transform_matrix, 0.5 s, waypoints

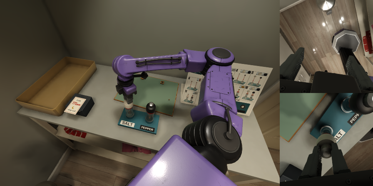R 425 -272 186, 1 0 -100, -99 16 -1, 24. L 363 434 458, 0 0 -100, 0 -100 0, 94. Base. Head -43 50. Camera 106 -53 681, 47 -45 -76, -69 -73 0
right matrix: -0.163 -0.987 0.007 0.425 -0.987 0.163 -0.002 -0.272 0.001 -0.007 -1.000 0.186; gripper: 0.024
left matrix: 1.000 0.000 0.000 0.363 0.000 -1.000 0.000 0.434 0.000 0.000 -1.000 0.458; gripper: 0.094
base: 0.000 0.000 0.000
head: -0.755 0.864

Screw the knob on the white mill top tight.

right matrix: -0.997 -0.082 0.002 0.425 -0.082 0.997 -0.003 -0.271 -0.002 -0.003 -1.000 0.186; gripper: 0.014
left matrix: 1.000 0.000 0.000 0.364 0.000 -1.000 0.000 0.434 0.000 0.000 -1.000 0.458
